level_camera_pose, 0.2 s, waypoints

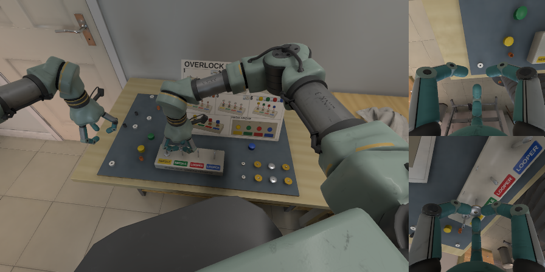R -81 571 395, 0 100 0, -11 0 -99, 20, tips 0 -20 133, 14 9 132, -16 8 133. L -360 523 421, 0 100 0, 95 0 32, 36, tips 0 26 133, 23 -13 133, -22 -13 133. Base. Head -18 51. Camera 663, 0 79 62, 100 0 0
R480643349500600500489500401020t500500500i500500500m500500500 L410631355500600500595500532036t500500500i500500500m500500500 B500500500 E500500

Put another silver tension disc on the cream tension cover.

R480645349500600500489500401005t500505497i493497495m508494495
